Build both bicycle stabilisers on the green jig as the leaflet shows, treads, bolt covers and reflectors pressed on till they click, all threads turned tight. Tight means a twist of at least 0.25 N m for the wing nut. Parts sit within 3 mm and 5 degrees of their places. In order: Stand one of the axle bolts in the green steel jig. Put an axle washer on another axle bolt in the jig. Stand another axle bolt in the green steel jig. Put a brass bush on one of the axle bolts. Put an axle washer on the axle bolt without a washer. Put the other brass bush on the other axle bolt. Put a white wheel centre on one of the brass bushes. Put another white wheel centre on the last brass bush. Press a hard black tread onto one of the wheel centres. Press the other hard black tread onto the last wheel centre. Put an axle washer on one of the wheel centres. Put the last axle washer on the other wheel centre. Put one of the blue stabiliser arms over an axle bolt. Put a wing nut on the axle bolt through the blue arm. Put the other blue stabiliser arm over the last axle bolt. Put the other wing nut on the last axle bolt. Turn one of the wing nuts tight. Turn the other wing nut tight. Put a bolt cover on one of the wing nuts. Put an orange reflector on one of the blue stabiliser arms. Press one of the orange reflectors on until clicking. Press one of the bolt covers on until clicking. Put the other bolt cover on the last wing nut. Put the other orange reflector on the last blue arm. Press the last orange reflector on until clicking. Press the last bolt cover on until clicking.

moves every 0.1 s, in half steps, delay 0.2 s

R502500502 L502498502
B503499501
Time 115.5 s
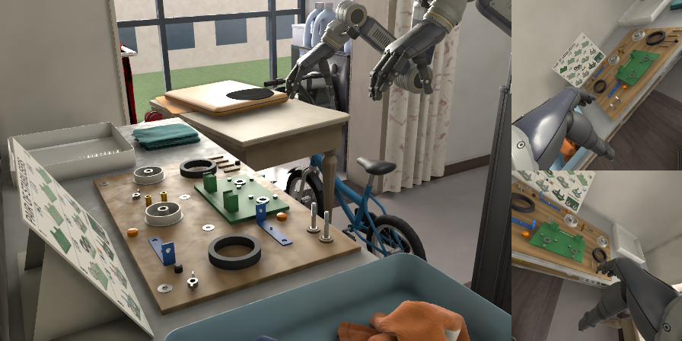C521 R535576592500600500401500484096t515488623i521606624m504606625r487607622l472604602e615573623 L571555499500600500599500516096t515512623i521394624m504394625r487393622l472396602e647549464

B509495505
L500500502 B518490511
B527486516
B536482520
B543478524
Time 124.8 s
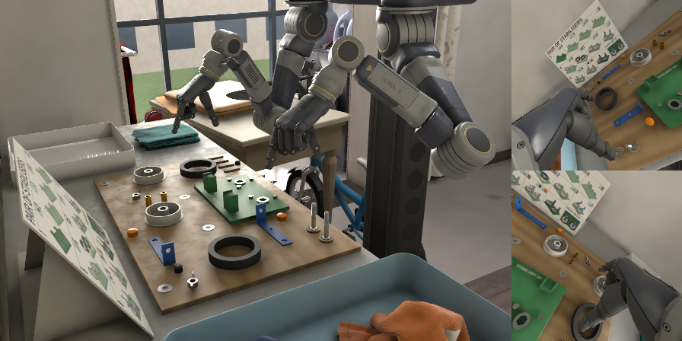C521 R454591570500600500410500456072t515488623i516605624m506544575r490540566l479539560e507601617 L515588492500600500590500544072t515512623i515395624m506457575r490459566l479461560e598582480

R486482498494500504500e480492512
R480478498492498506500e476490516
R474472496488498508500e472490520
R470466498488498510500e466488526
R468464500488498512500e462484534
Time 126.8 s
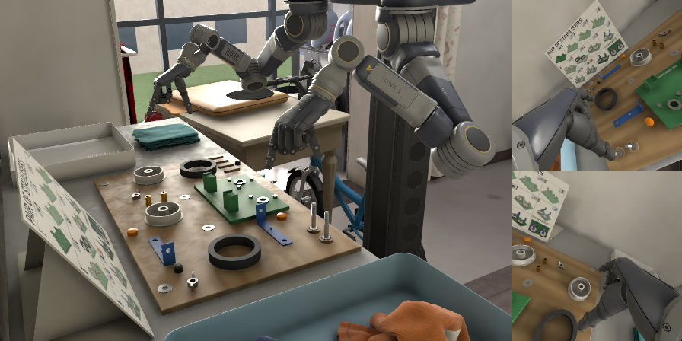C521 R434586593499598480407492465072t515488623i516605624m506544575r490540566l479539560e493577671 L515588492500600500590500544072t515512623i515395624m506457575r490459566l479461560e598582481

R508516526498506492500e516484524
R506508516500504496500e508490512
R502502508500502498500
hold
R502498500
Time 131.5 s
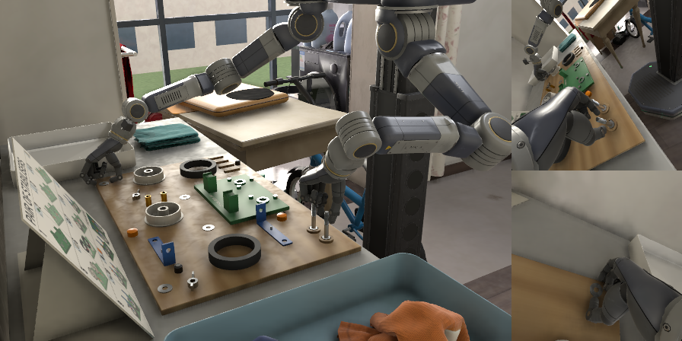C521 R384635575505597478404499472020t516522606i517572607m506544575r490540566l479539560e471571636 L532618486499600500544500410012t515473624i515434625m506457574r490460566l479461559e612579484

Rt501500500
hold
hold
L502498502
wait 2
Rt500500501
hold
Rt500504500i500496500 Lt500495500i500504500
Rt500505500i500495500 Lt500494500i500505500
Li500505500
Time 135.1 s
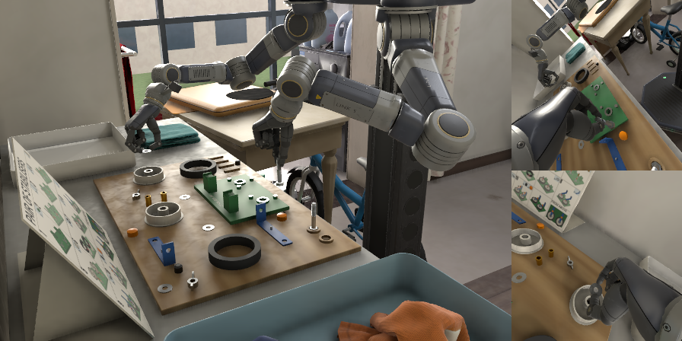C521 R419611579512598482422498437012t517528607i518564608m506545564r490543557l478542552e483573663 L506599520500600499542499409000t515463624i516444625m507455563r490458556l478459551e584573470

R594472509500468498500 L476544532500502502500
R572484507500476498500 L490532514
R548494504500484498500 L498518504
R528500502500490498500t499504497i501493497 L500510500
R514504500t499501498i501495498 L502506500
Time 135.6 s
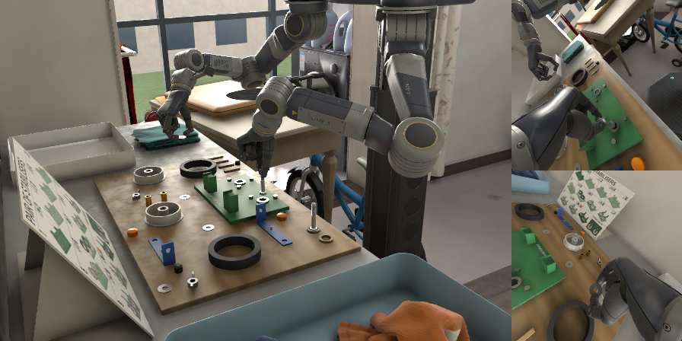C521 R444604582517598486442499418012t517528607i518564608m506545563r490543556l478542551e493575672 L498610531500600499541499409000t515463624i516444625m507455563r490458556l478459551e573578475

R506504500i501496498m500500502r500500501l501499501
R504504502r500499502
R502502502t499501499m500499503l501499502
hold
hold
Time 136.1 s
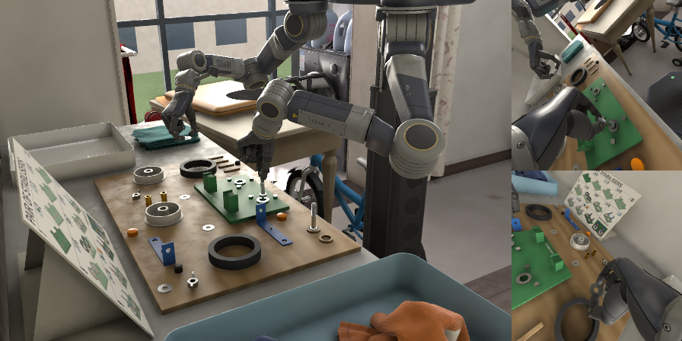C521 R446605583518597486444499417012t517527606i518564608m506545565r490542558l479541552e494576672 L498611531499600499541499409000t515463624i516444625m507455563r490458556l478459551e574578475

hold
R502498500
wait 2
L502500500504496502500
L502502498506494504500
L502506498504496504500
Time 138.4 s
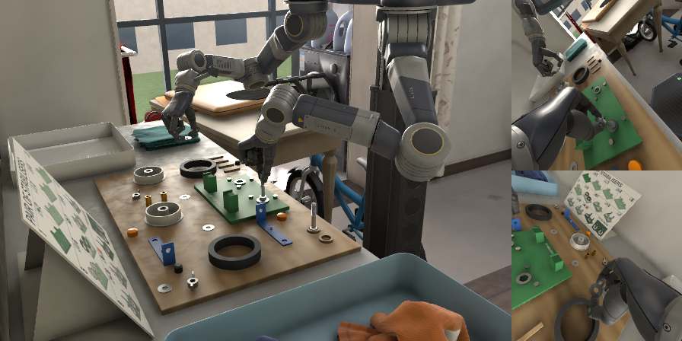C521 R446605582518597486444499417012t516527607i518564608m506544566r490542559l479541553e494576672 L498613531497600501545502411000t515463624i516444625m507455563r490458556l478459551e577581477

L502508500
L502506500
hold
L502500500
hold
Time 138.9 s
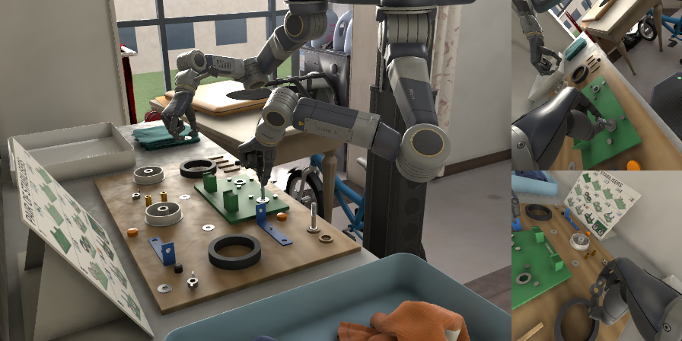C521 R445605582518597486444499417012t516527607i518564608m506544566r490542559l479541553e494576672 L498615531497600501545502411000t515463624i516444625m507455563r490458556l478459551e578581477

hold
Lt501495498i501505498
Lt500499500i500501500
L502496502t500502500i500498500
L502492500t500503500i500497500
L502474500t500504500i499496500
L504448498500498500500t500507500i499492500m500500502r500501502l500501501
L512416488500490500500m500503504r500503503l501503503e494466474
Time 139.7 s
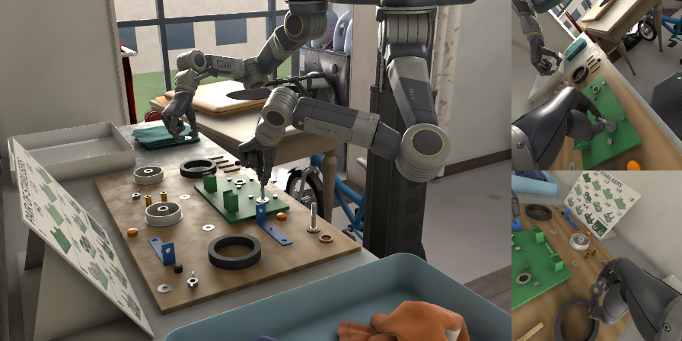C521 R445605582518597486444499417012t516527607i518564608m506544566r490542559l479541553e494576672 L498614531497600501545502411002t515465624i517442626m507455563r490458556l478459551e578581477

L524396474500480500500m500501507r500502506l500502505e508458468
L544412450500464498500t500502500m500500504r500501504l500501503e548472478
L561444428500448498500m500500503r500500503l500500502e590494497
L573490413500438498500m500500502r500500502l500499503e626518529
L577528409500434496500r500500502e642538563
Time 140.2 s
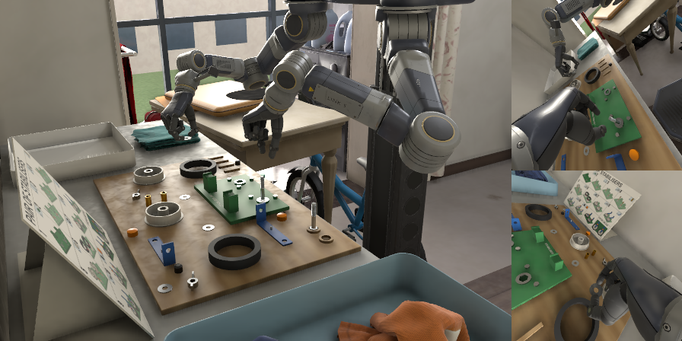C521 R445605582518597486444499417012t516527607i518564608m506544566r490542559l479541553e494576672 L505592523497600500563502422012t515472624i516434626m507456569r490460561l478461555e587574472

L573554415500438496500m500500502r500500502e633544593
L561566428500446498500m500500502r500500502l501500501e609540605
L544562448500462498500m500500502r500500502l501500501e577518579
L528548466498476498500m499500502r500500502e566462518
L516532480498486498500m499500502l500501501e550440480
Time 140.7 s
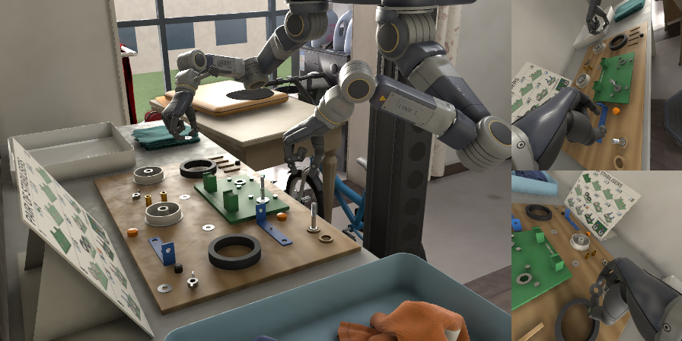C521 R446605582518597486444499417012t516527607i518564608m506544566r490542559l479541553e494576672 L522601502499600500593501464012t515472624i516434626m507457571r490460564l478460558e616583491

L510520490e528456480
L506510498500498500500m500499501e512480490
hold
L502500502
hold
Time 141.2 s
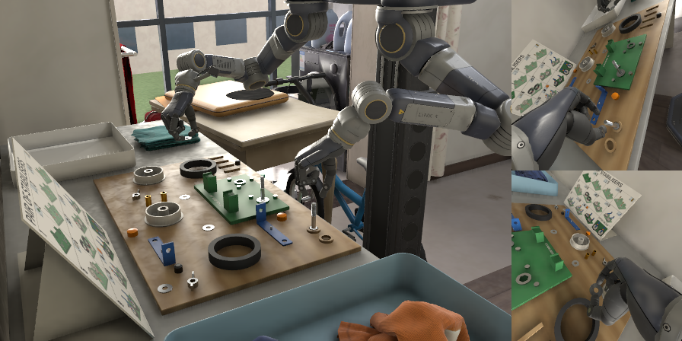C521 R446605582518597486444499417012t516527607i518564608m506544566r490542559l479541553e494576672 L527609497500600500597500476012t515472624i516433626m506457574r490460566l478461560e627574491

hold
L500512500e504488492
L500522500e508476486
L502526502e506480490
L502524502e506490496
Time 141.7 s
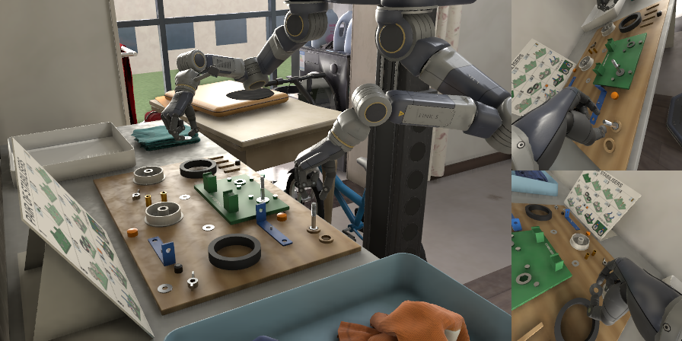C521 R446605582518597486444499417012t516527607i518564608m506544566r490542559l479541553e494576672 L526612497500600500597500476012t515472624i516433626m506456574r490460566l478461560e628571490

L502522500e504494498
L502518500e502496498
L502510502e500498498
hold
hold
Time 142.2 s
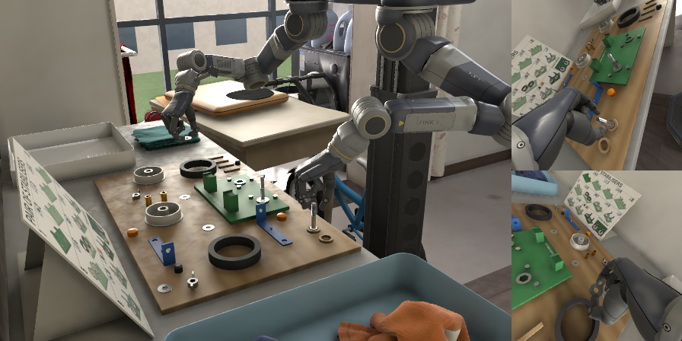C521 R446605582518597486444499417012t516527607i518564608m506544566r490542559l479541553e494576672 L526617497500600500597500476012t515472624i516433626m506456574r490460566l478461560e628570489

hold
Lt500495500i500505500
hold
Li500505500
Lt500496500i500506500
Lt500496500i500506500
Lt500496500i501506500
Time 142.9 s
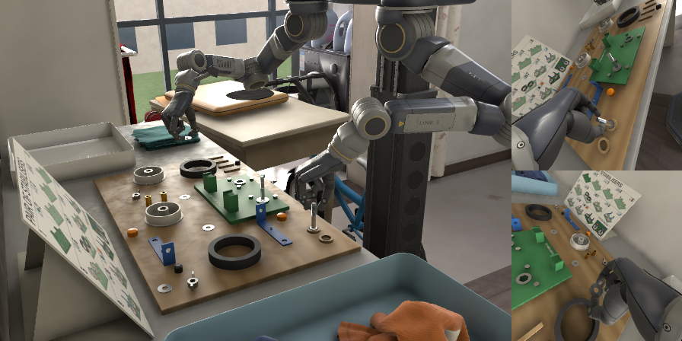C521 R446605582518597486444499417012t516527607i518564608m506544566r490542559l479541553e494576672 L527617497500600500597500476006t515468624i516438626m506456574r490460566l478461560e629569489

Lt500496500i501506500
Lt500499499i501503499
Lt500494498i501507497m500500499r500500499l501500499
Lt501490496i502510495m500500497r500500497l501500497
Lt501488496i501511496
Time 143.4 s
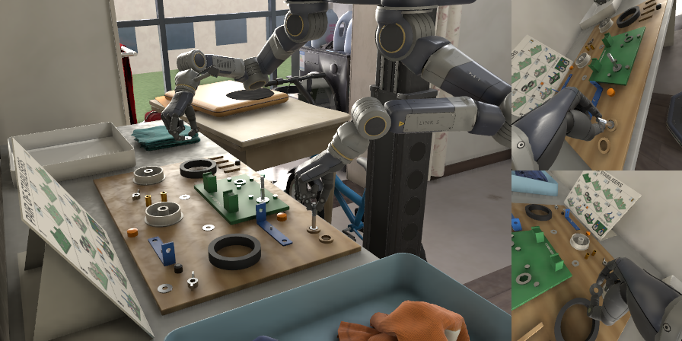C521 R446605582518597486444499417012t516527607i518564608m506544566r490542559l479541553e494576672 L526617497500600500597500476000t515465625i516444627m506456574r490460566l478461560e629569489

Lm500500497r500500497
L502488500m500500497r500500497l501499497e500488490
L500466502i502511496m500500497e500466472
L490448516m500500497r500500497e486466460
L474436542m500500497r500500497l500500498e460484452
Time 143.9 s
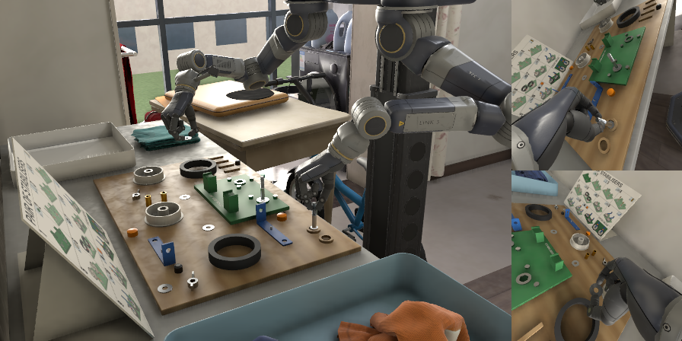C521 R446605582518597486444499417012t516527607i518564608m506544566r490542559l479541553e494576672 L527617497500600500597500476000t515464624i516445626m506456570r490460562l479461556e629568488

L457434568e426504443
L443440588m500500497r500499498l500500498
L435450598
L435460600
L435468602t502490497m500499498r499499499l500499499
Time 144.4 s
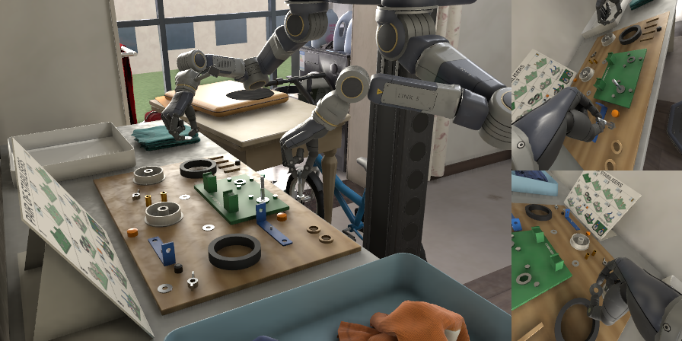C521 R446605582518597486444499417012t516527607i518564608m506544566r490542559l479541553e494576672 L517601510500600500597500476000t515464624i516445626m506456566r491460558l479460553e613566474

L433476607
L431488611
L431500613r500499499l500499499
L435520608
L441546598
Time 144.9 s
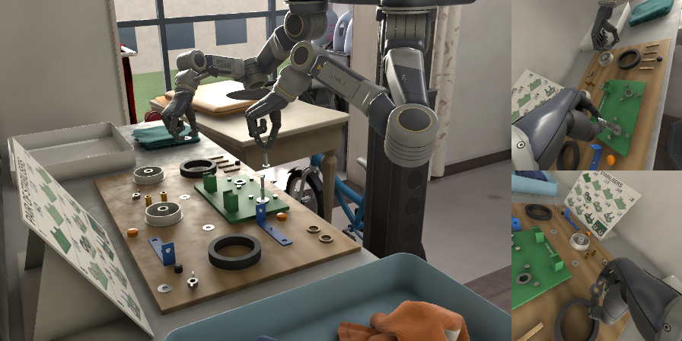C521 R445605582518597487444499417012t516527607i518564608m506544566r490542559l479541553e494576672 L498593538501600500597499477000t516464624i516445625m506455563r490459557l479459552e564570471

L455562576r500498499
L474564544
L490552520e504518514
L500534506e508510502
L502520500e508506498
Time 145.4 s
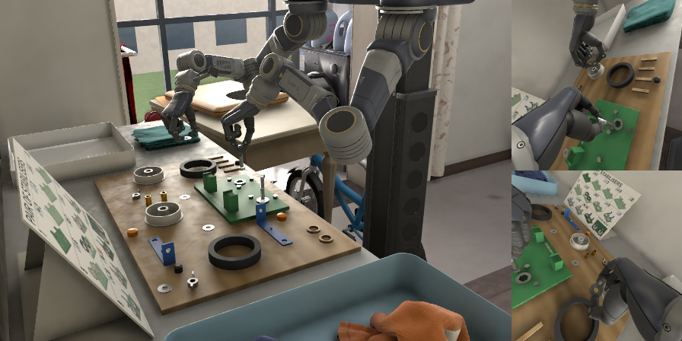C521 R445605583518597486444499417012t516527607i518564608m506544566r490542559l479541553e494576672 L483605560501600499597499477000t516464624i516445625m506455563r490457556l478458551e542575486

L502510498
L502504500
hold
hold
hold
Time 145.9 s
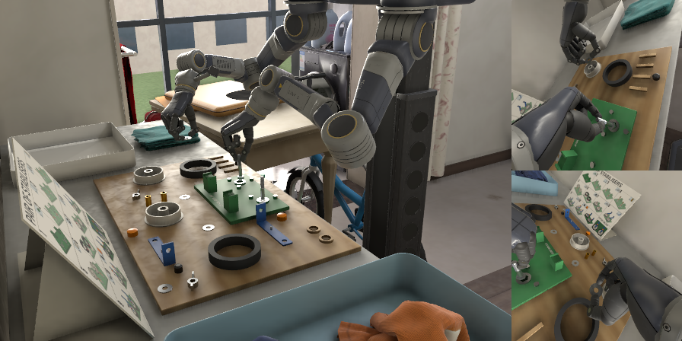C521 R445605583518597486444499417012t516527607i518564608m506544566r490542559l479541553e494576672 L483611561500600500597500476000t516464624i516445625m506455563r490457556l478458551e543576486

hold
hold
L504498498
hold
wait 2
L502502498500500504500
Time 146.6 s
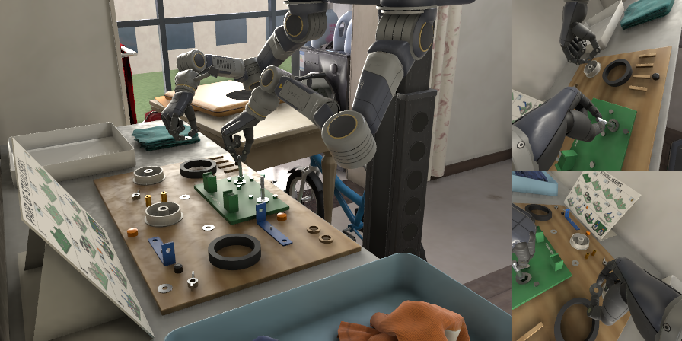C521 R445605583518597486444499417012t516527607i518564608m506544566r490542559l479541553e494576672 L483611561500600500597500476000t516464624i516445625m506455563r490457556l478458551e543576486

L502504496502502508500
L502504498
L502506500500500502500
hold
hold
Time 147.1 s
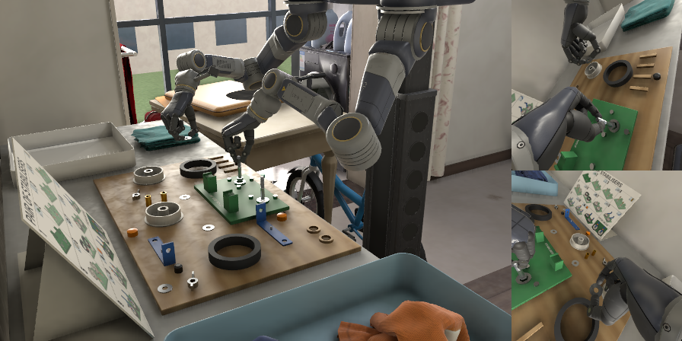C521 R445605583518597486444499417012t516527607i518564608m506544566r490542559l479541553e494576672 L483612561497600501597503475000t516464624i516445625m506455563r490457556l478458551e546577485

hold
hold
hold
hold
hold
hold
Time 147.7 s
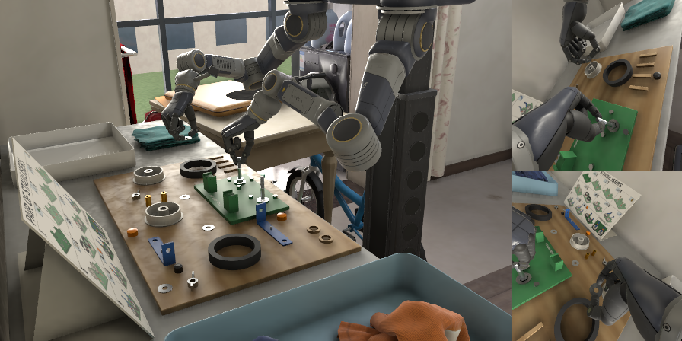C521 R445605583518597486444499417012t516527607i518564608m506544566r490542559l479541553e494576672 L483612561497600500597503476000t516464624i516445625m506455563r490457556l478458551e546578485

hold
L504500500500502502500
hold
L502504500
L502506500
L502508500
L502508500
hold
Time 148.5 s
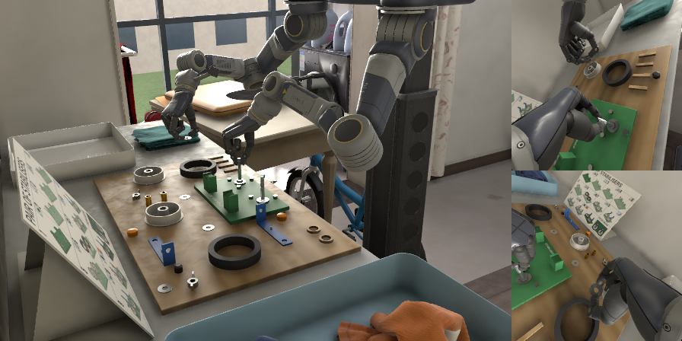C521 R445605583518597486444499417012t516527607i518564608m506544566r490542559l479541553e494576672 L483613561496600500597504475000t516464624i516445625m506455563r490457556l478458551e547578485

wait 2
Lt501495498i501505498
Lt500499500i500501500
L502496500t500502500i500499500
L502492500t500503500i500497500
L502472500t500504500i499496500
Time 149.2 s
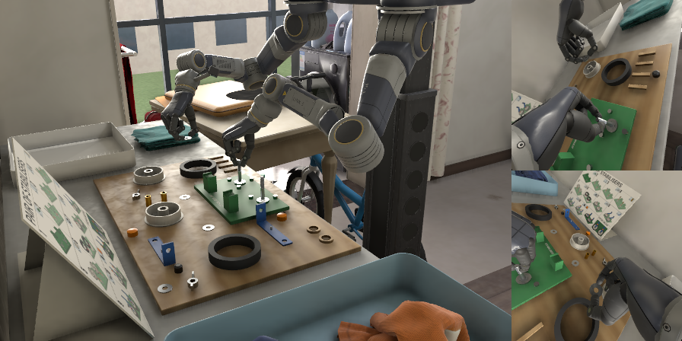C521 R445605583518597486444499417012t516527607i518564608m506544566r490542559l479541553e494576672 L483615561496600500597504475000t516465624i516444626m506455563r490457556l478458551e547579485

R506498498 L500448498t500508500i499490500m500500502r500501502l500501501
R520498490e500498500 L492414494i499490500m500501506r500504504l501502505e462460492
R540500478e502502500 L480392490502500500500m500501504r500501505l500501504e450442492
R566502462 L456394480504500498500m500501507r500501503l501502504e454440492
R588506451500498500500 L430416469506500496500r500499504l500501505e464448494
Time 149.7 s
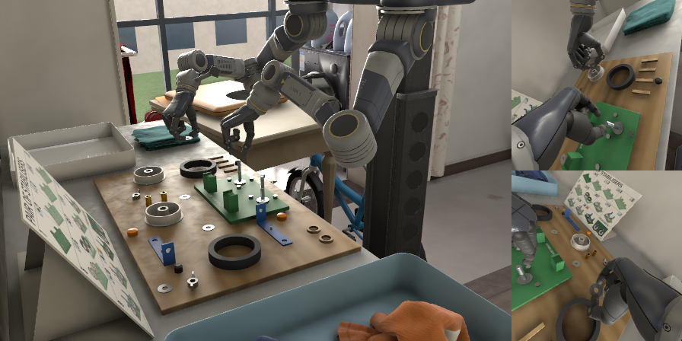C521 R448605581518597487444499417012t516527607i518564608m506544566r490542559l479541553e494576673 L481600560496600500597504475014t515473624i515434626m506456567r490459558l478460553e539570484

R598508445 L408458457508500496500m500500505e478468498
R600512443t500502499 L394500451510500496500r500499503e488488504
R592516447t500503498i500495498 L392534449510498496500m500500502r500500502e490502512
R578518455t500504498m500501499r500501499l500500499 L396558451508498498500e488510518
R556518470i501494498m500501498r500501498 L402576455508500498500e484514526
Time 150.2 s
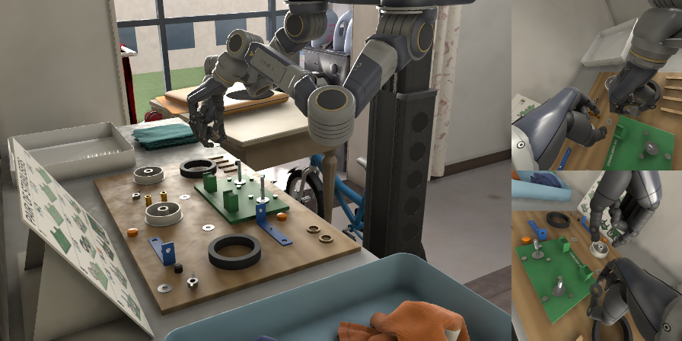C521 R469607569518597487444499417012t516527607i518564608m506544566r490542559l479541553e497582669 L461587552500600506597502475015t515475624i515432626m506456573r490458563l478461559e533563484

R534516482l500501498 L408584457508500498500r500501501e478514534
R518514492t500501498i501496498l500500499 L416588461506498498500e474512542
R510510498m500500501r500500501l500500501 L426590465506498498500r500501501e470510548
R504506500 L446576474
Rm500499502r500499502 L466558482
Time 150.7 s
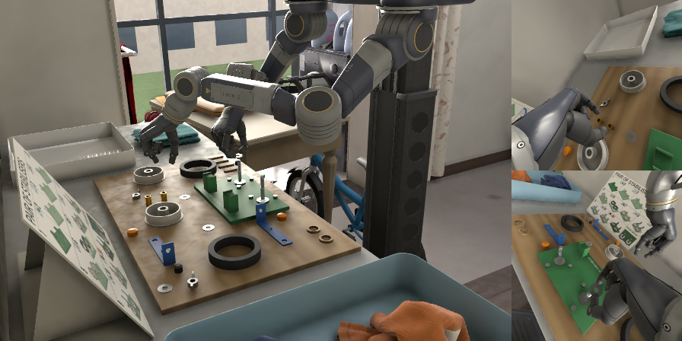C521 R482612561518597487445499417012t517528607i518564609m506545564r490543557l478542551e499587664 L434605540504599514597500476015t515475624i515432626m506456574r490459565l478461559e528565492

R502500500 L484538490500500502500
L496522494
L500510498
L502504498
R502500500
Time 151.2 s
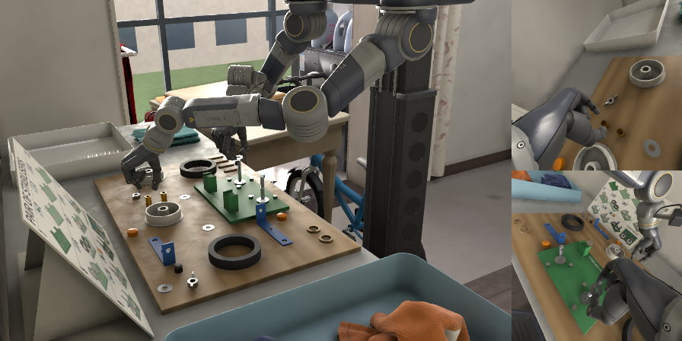C521 R483613561518597487445499417012t517527606i518564608m506544566r490542559l478541553e500587664 L425619536504598517597500476015t515475624i515432626m506456574r490460566l478461559e523566500

hold
hold
hold
R504500498498500500500 L504516500
R504502498496500498500 L502530500502498500500
R502504498 L502532500
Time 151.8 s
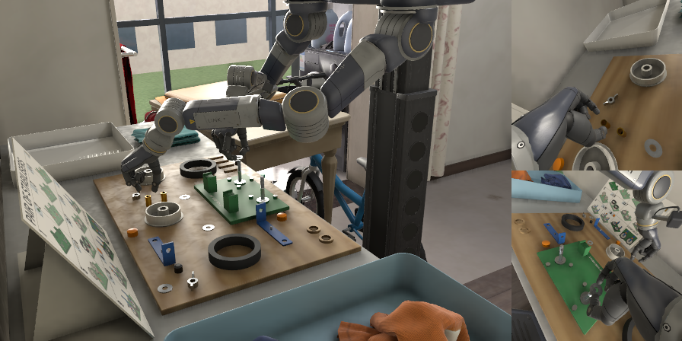C521 R483613561518597486445499417012t517527606i518564608m506544566r490542559l478541553e500587664 L424620535504599517597500476015t515475624i515432626m506456574r490460566l478461559e523566500

R502506500 L504528502500500500500
R504508500 L504516500
R502510500 L502502500
R502518500
R502528500
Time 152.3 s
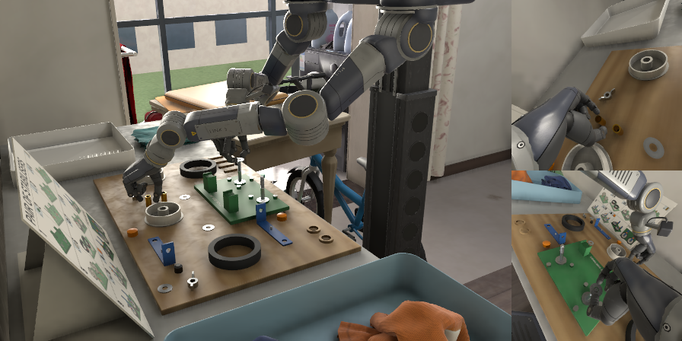C521 R483615561519597485445498417012t517527606i518564608m506544566r490542559l478541553e502588665 L424627536504598517597500477015t515475624i515432626m506456574r490460566l478461559e523569503

R502534500
R504534500
R502534500
R502534500
R502532500t499501500i501495498m500500501l501499501
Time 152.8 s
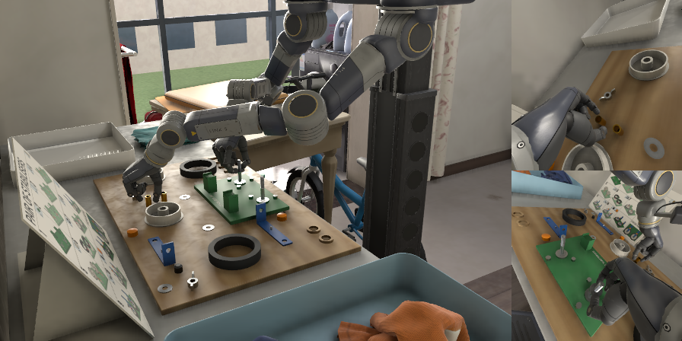C521 R483623561519597485445498417012t517527606i518564608m506544566r490542559l478541553e505589666 L424627536504598517597500477015t515475624i515432626m506456574r490460566l478461559e523569503

R504526500
R502514500
R502504500
hold
hold
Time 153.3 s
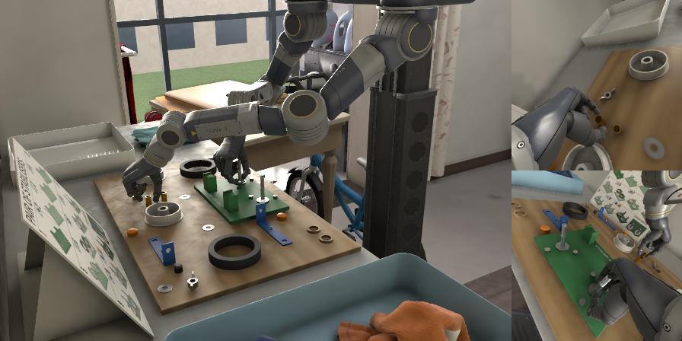C521 R483630561519597485445498417012t517527607i518564608m506544567r490541559l479540554e507590666 L424627536504598517597500477015t515475624i515432626m506456574r490460566l478461559e523569503

R502488500 Lt500497500i500505500
R502476500 Lt500496500i500506500
R502470500 Li500506500
R504472500 Lt499496501i500506500
R502472500 Lt499497500i500506500
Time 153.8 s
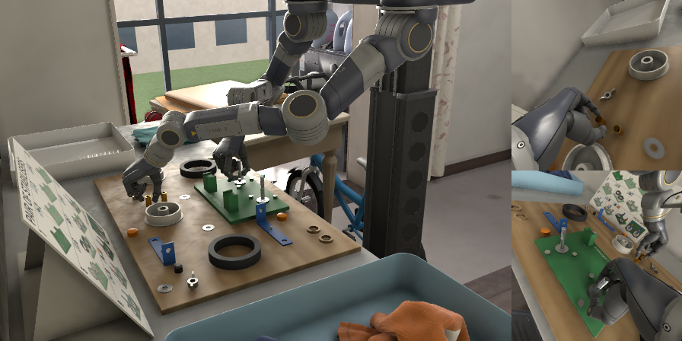C521 R483626561519597485445498417012t516527607i518563608m506544567r490541559l479540554e506589666 L424627536504598517597500477010t516471624i515437626m506456574r490460566l478461559e523569503

R502472500 Lt500496500i501506500
R502472500 Lt500494500i501507500
R504472500 Lt501497499i501504499
R502474500 Lt501493498i501508497m500500499r500500499l501500499
R502476500 L504496498t501489496i502511495m500500497r500500497l501499497
